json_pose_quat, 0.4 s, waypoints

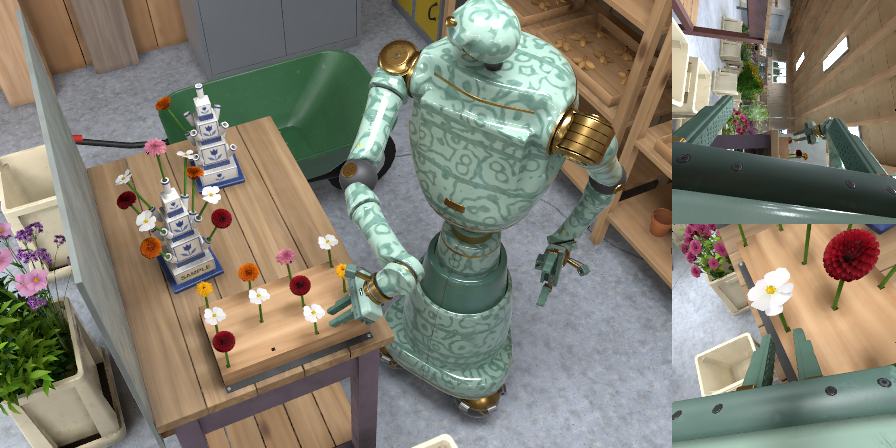R 593 -59 982, 49 -55 -68, -72 -70 5, 22. L 80 264 783, 97 15 17, -15 -13 98, 110. Base. Camera 1298 507 2330, -52 -41 -75, -59 81 -3
{"right": {"position": [0.593, -0.059, 0.982], "rotation": [0.178, 0.848, -0.346, 0.360], "gripper": 0.022}, "left": {"position": [0.080, 0.264, 0.783], "rotation": [0.468, 0.445, 0.464, 0.606], "gripper": 0.110}, "base": [0.000, 0.000, 0.000]}

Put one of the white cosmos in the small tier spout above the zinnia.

{"right": {"position": [0.623, -0.092, 0.949], "rotation": [0.183, 0.845, -0.344, 0.366]}}
